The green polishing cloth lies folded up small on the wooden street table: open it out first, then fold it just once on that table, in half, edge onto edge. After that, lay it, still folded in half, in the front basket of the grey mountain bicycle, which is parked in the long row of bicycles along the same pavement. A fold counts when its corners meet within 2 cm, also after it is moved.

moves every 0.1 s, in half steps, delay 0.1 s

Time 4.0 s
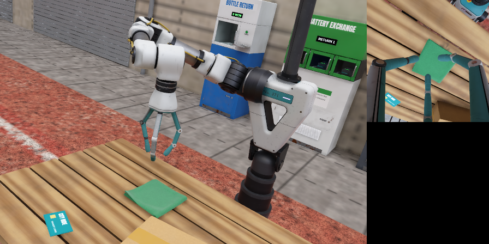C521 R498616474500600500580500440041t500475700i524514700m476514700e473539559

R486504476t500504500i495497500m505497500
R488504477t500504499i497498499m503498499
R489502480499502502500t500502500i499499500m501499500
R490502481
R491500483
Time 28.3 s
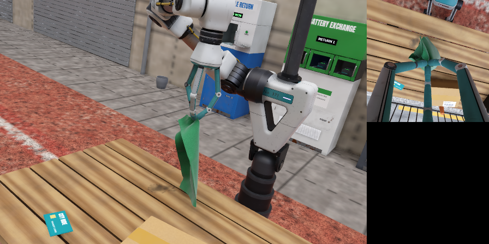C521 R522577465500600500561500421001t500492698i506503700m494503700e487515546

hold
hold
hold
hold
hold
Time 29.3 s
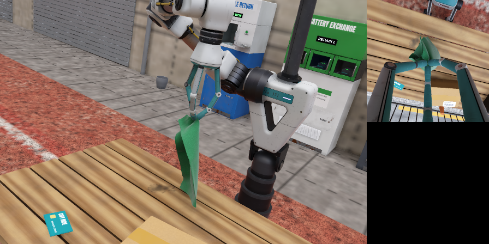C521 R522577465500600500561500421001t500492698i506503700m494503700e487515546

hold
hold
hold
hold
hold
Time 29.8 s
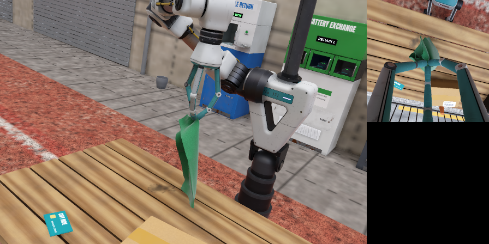C521 R522577465500600500561500421001t500492698i506503700m494503700e487515546

hold
hold
hold
hold
hold
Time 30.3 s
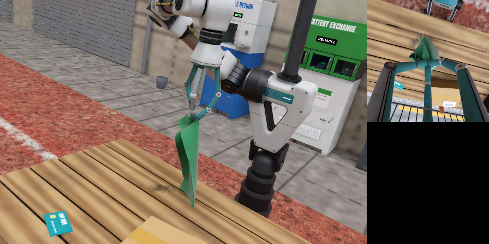C521 R522577465500600500561500421001t500492698i506503700m494503700e487515546

hold
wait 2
R501508505500516500500
R500520512500530500500e495500518
R499530518500544500500e498492524
R495532520500546500500e518462538
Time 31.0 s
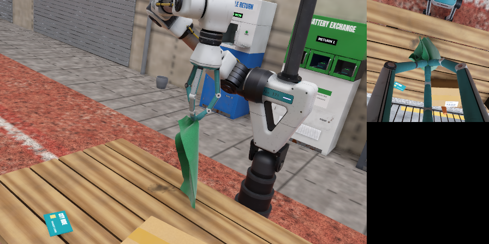C521 R522579466500600500554500416001t500492698i506503700m494503700e487515548

R479528525500536500500e514464545
R460524530e501482551
R436526539
R416532546
R407540550
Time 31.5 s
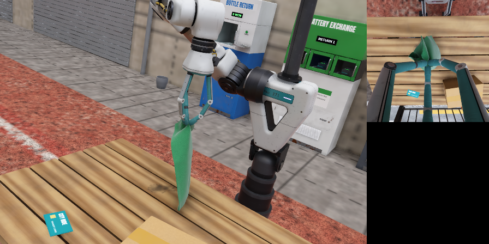C521 R515585471500600500537500407001t500492698i506503700m494503700e487512558

R406544555
R409550554501498503500
R412556553501496503500
R417564552501490503500e470552561
R424570553502482501500e472552560
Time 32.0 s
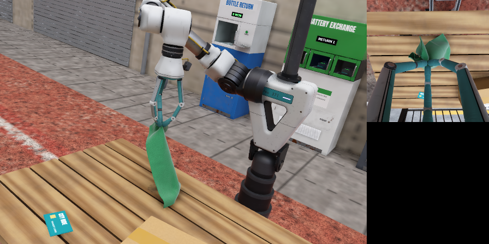C521 R496595482500600500538500407001t500492698i506503700m494503700e479522571

R431576553500476500500e469568558
R437582554500474500500e467580557
R440588553500474500500e468588556
R442590552501474503500e472592553
R446592550501474503500
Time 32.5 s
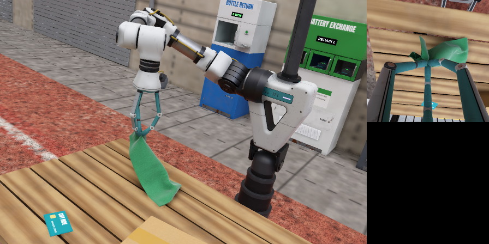C521 R482611492501600500552499415001t500492698i506503700m494503700e473537582

R447592548501474503500
R447594548500474500500
R449594549500472500500e493568544
R447590548500472500500e495568545
R448584546499474502500e499558546
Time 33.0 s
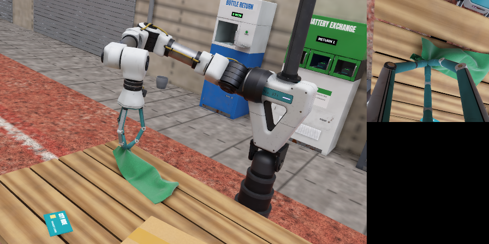C521 R470630502500600500567500426001t500492698i506503700m494503700e471550591

R453568542499478502500
R463552536499484502500
R477532524
R491514511500494500500
R498504503
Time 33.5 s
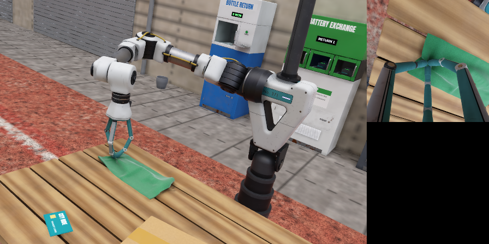C521 R462642509500600500576500435001t500492698i506503700m494503700e472556597

hold
hold
hold
R505480499
R507464495
R509444492
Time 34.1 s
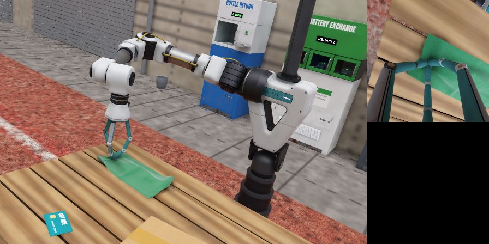C521 R462642509500600500576500435001t500492698i506503700m494503700e472556597

R510432490500498500500
R511420488502488501500
R511412488500474500500
R510406490500462500500e504468493
R509404492500454500500e504470493
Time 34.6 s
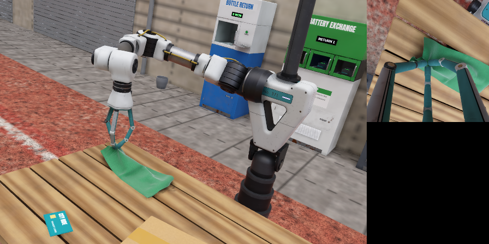C521 R463628507500600500581500442001t500492698i506503700m494503700e472552596

R506402494500450500500e504470493
R505402496502448501500e504472493
R499402497500448500500
R497402498500450500500
R493404496500450500500
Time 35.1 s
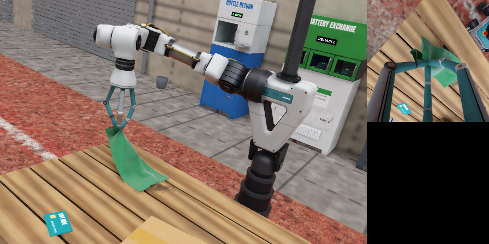C521 R464609506500600500596500472001t500492698i506503700m494503700e473546594

R490406494500450500500
R485406494500448500500
R482406492499448502500
R475408491501448503500
R468412488502450501500i481490491
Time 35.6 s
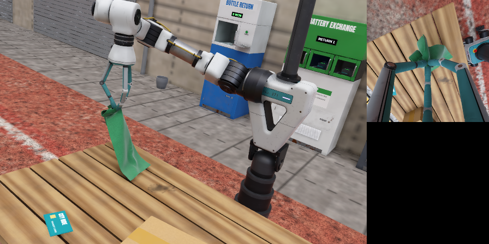C521 R460591505501600499600500507001t500492698i506503700m494503700e473540590

R453426489502450501500e505466466
R436440491500450500500
R423458498499448502500
R416468502499448502500
R414478506499448502500
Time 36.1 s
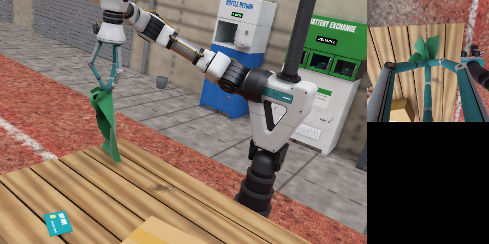C521 R449578503501600500591499541001t500492698i506502700m494503700e474535583

R412482509499448502500
R411486511499448502500
R411490511501448503500
R410500508501448503500
R411508507501448503500
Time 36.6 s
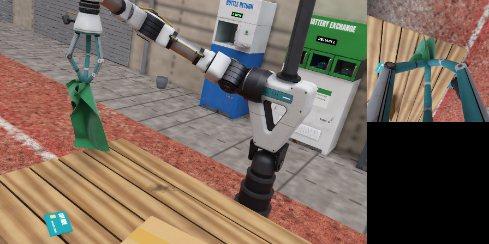C521 R430576505501600500571500570001t500492698i506502700m494503700e474534576

R413520508501450503500
R420532507499450502500
R438548504499448502500
R458564501499448502500
R478570499501448503500
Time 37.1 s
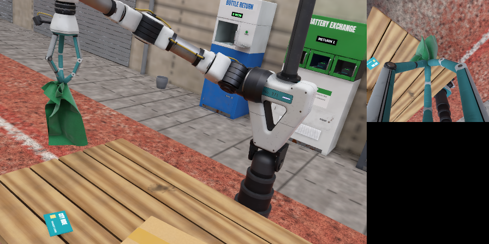C521 R414582506501600500543500590001t500492698i506502700m494503700e473537568

R491570500501452503500
R499560497499462502500
R504548498
R504530500
R504514500500496500500
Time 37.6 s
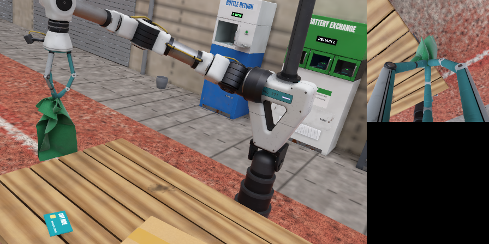C521 R411595505500600500517500598001t500492698i506502700m495503700e471542570

hold
hold
hold
hold
hold
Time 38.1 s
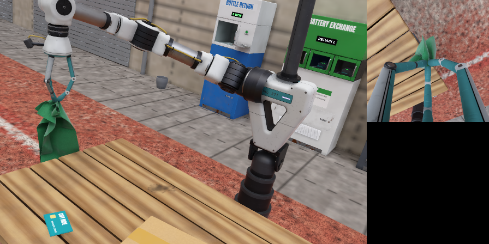C521 R411596505500600500516500599001t500492698i506502700m495503700e471543570

hold
hold
R506496501
hold
hold
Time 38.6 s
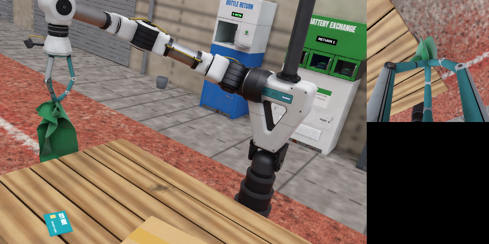C521 R411596505500600500516500599001t500492698i506502700m495503700e471543570

hold
hold
hold
hold
hold
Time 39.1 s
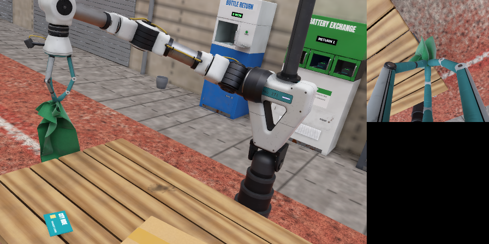C521 R411596505500600500516500599001t500492698i506502700m495503700e471543570

hold
hold
hold
hold
hold
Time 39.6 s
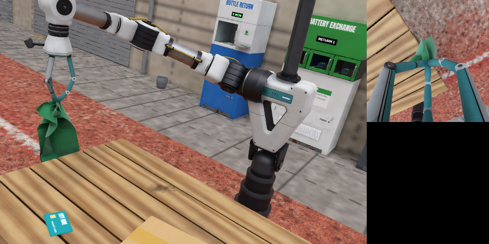C521 R411596505500600500516500599001t500492698i506502700m495503700e471543570

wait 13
R522496485500490500500
R544496467500480500500e503494495
R570496446500472500500
R589496433500470500500
R597496427500468500500
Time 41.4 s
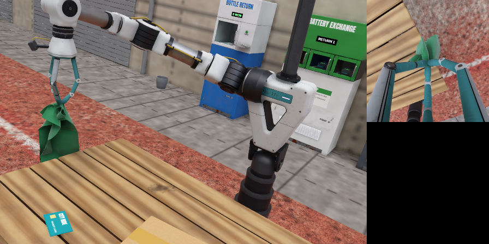C521 R422596497500600500502500600001t500492698i506502700m495503700e471541570

R601496424500468500500
R603494425500468500500
R604492423498468499500
R603490425498468499500
R604488426498468499500
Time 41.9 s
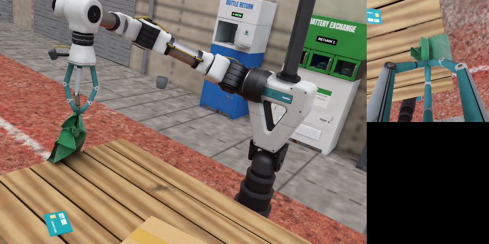C521 R439595483500600500482500598001t500492698i506502700m495503700e472540565

R603492428500468500500e508488454
R605498429501468498500e509492452
R600518433501468498500e507500456
R594540436499468497500e503512458
R578566443498470499500
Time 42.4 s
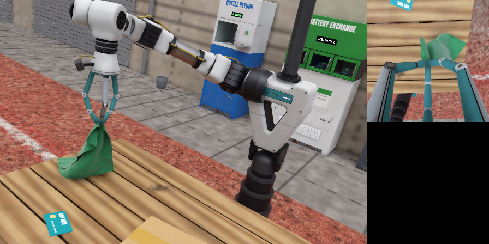C521 R459597469500600500461500592001t500492698i506502700m495503700e473538556

R570582450498470499500
R563594455500468500500
R561598459500468500500
R561600459500468500500
R562600457500468500500
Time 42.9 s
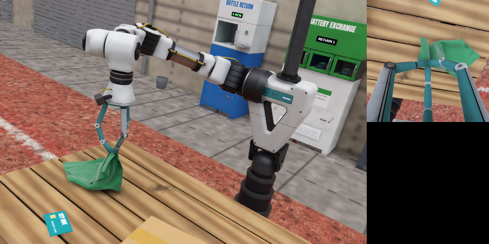C521 R472617459500600501440500580001t500492698i506502700m495503700e473545548

R562598457498468499500
R563596455498468499500e506540448
R563594455497472501500
R563586455499476502500
R558574459499484502500
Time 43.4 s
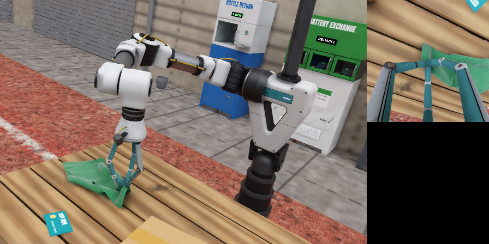C521 R483635451500600500427500568001t500492698i506502700m495503700e474552539

R549556466
R532534479
hold
hold
hold
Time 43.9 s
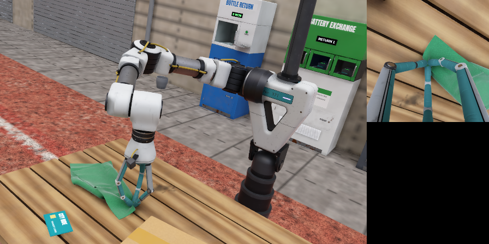C521 R489643446500600500424500565001t500492698i506502700m495503700e476556533

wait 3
R502498501
hold
hold
Rt500510496i483492492m516491492
Rt500501499i494498496m505497496
Rt500492501i506505499m493504499
Rt500489501i510508500m489506500
Rt500489501i512509501m488507501
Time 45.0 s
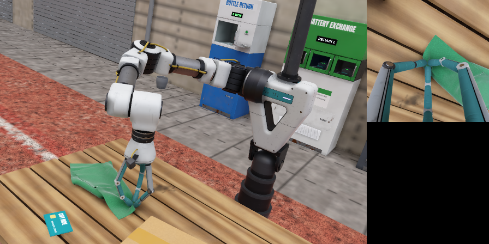C521 R489643446500600500424500565013t500485699i511506699m489506699e476556533

Rt500495501i506504501m493504501
Rt500499500m498501500
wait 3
R503488499500516500500
R501478498500532500500
R501466498500544500500
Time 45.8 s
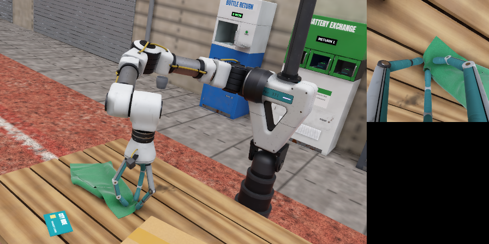C521 R489642446500600500426500568026t500481699i517510700m483510699e476555533

R499460497500550500500
R496458491500552500500
R488460484500552500500
R482468476500552500500
R477478471500552500500
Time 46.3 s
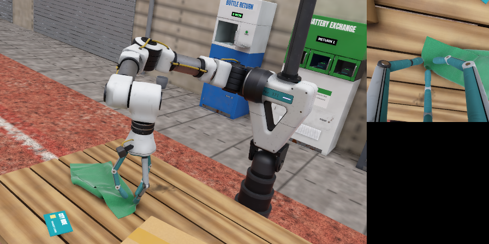C521 R487635444500600500453500588026t500481699i517510700m483510699e477552532

R478486469500552500500e514496471
R478492469500552500500e515496469
R480494475499552502500
R484496479499548502500
R489496487499536502500
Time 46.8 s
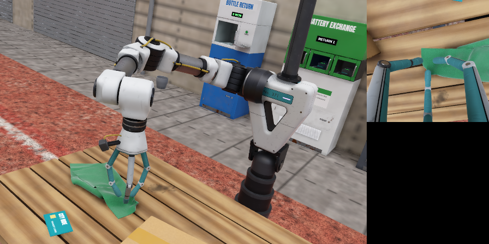C521 R483633439500600500488500599026t500481699i517510700m483510699e480551527

hold
R501498498
hold
hold
hold
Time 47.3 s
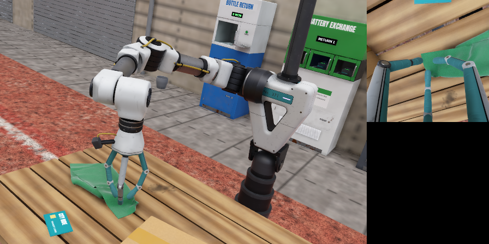C521 R481633437500600500500500600026t500481699i517510700m483510699e480551526

R503516502500502500500
R502534504500504500500
R502552504500506500500
R501556503500506500500
R502548501500506500500
R503538502
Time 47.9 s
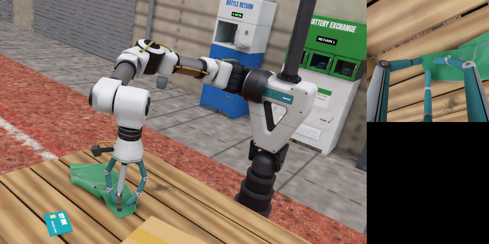C521 R481642438500600500503500600026t500481699i517510700m483510699e479555526

R503522502
hold
hold
hold
Rt500504500i496498500m504498500
R503502499
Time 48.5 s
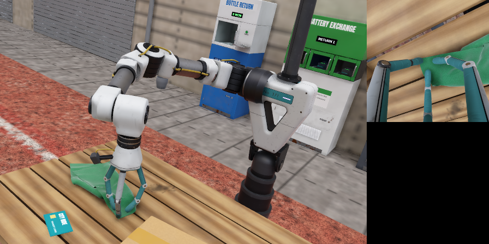C521 R481644438500600500504500600025t500481699i516510699m483510699e479557526

Rt500504500
Rt500504501i497498501m503498501
Ri497498501m503498501
Rt500504500m503498500
Rt500506500i496497500m504497500
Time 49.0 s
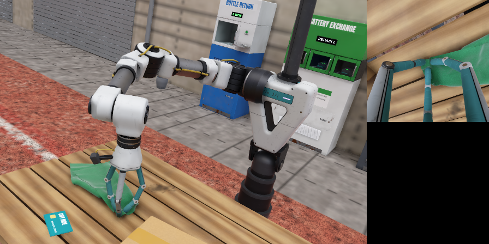C521 R481644437500600500504500600012t500488700i511506699m489506700e479557526

Ri496497500m504497500
R503502502t500505500i496498500m504498500
Rt500505500i496498500m504498500
Rt500506500i495497500m505497500
Rt500502500
Rt500504499i498498499m502498499
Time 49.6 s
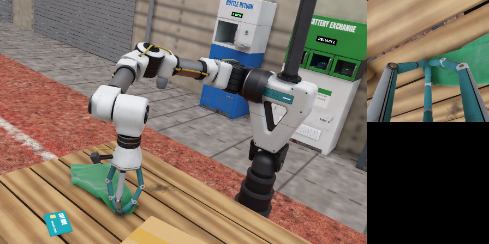C521 R481644437500600500504500600003t500493701i507505701m492505701e479556526

Rt500510496i491494496m510494496
Rt500515494i484491493m516491493
Rt500518493i480488491m520488491
Rt500518493
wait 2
R500482507
R500456512
R497420521
R494388527
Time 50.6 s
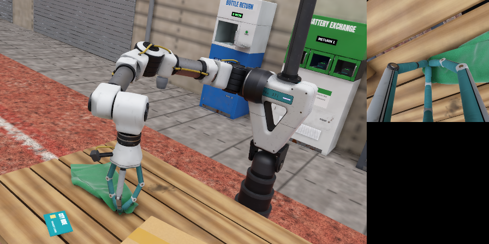C521 R481639439500600500504500600002t500494700i506505700m493505700e479554528

R489372535
R486364540
R480360546e496440544
R478360550e499438546
R474362554
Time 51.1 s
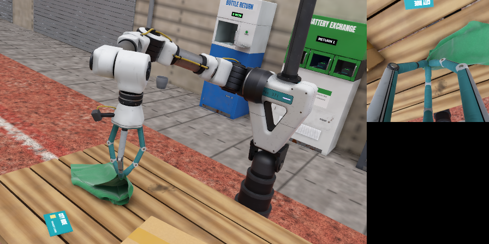C521 R477611448500600500504500600002t500494700i506505700m493505700e478542537

R470364557
R467368562
R465370565
R463372569
R460376574
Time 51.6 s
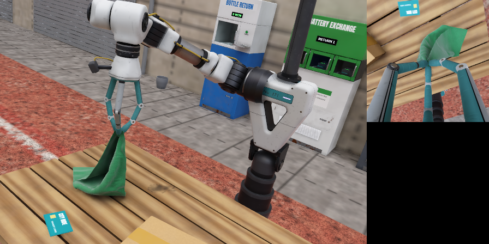C521 R470587459500600500504500600002t500494700i506505700m493505700e478532546

R458380577
R455384583
R454386584e513454549
R452390588e520446550
R452394588e527440550
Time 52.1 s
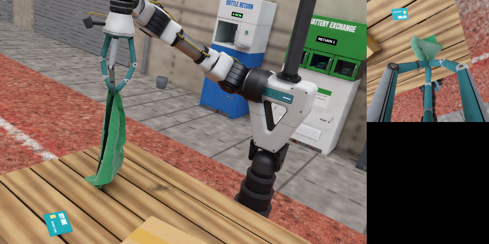C521 R461565475501600500504500600002t500494700i506505700m493505700e480524557

R453402586e523450541
R458416577
R466432564
R479456541
hold
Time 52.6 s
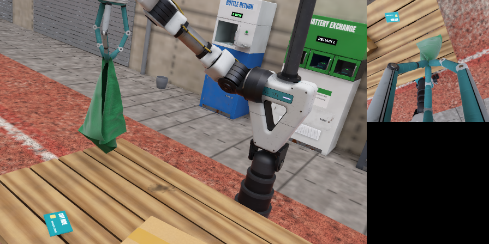C521 R452549489501600500504500600002t500494700i506505700m493505700e483516563

R500490507
hold
hold
hold
hold
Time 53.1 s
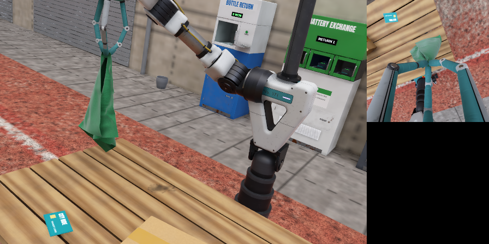C521 R452548490500600500504500600002t500494700i506505700m493505700e483516563

hold
hold
hold
hold
hold
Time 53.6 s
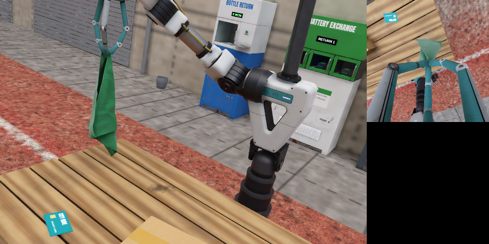C521 R452548490500600500504500600002t500494700i506505700m493505700e483516563

hold
hold
hold
hold
hold
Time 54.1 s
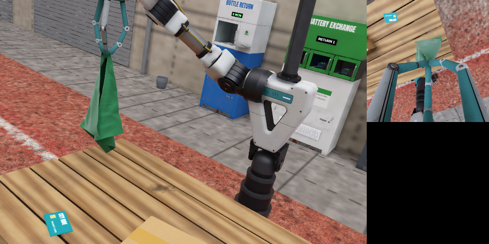C521 R452548490500600500504500600002t500494700i506505700m493505700e483516563

hold
hold
hold
hold
hold
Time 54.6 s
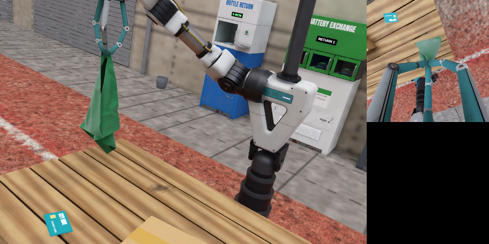C521 R452548490500600500504500600002t500494700i506505700m493505700e483516563

hold
hold
hold
hold
hold
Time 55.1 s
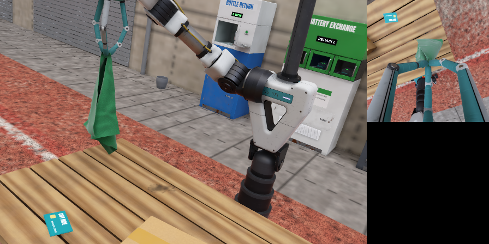C521 R452548490500600500504500600002t500494700i506505700m493505700e483516563

hold
hold
hold
hold
hold
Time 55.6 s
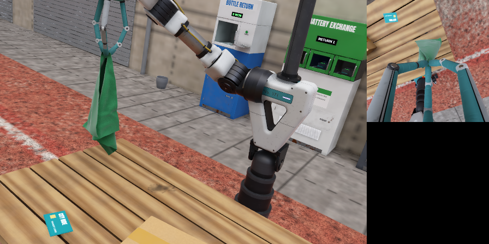C521 R452548490500600500504500600002t500494700i506505700m493505700e483516563

hold
hold
hold
hold
hold
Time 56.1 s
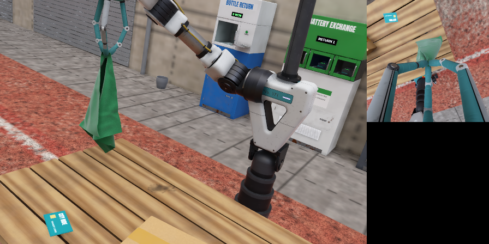C521 R452548490500600500504500600002t500494700i506505700m493505700e483516563

hold
hold
hold
hold
hold
